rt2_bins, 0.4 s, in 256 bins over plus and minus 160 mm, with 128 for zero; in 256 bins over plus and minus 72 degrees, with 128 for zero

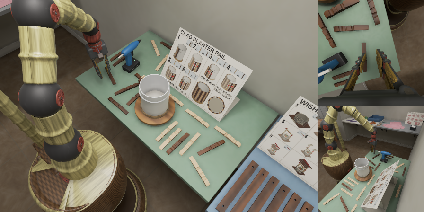R 417 315 86, -2 -7 -100, -95 31 0, 36. Base. Camera 23 -472 1001, 40 38 -83, 69 -72 0

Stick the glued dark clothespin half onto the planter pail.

0 153 124 104 131 127 126 186 128 128 128
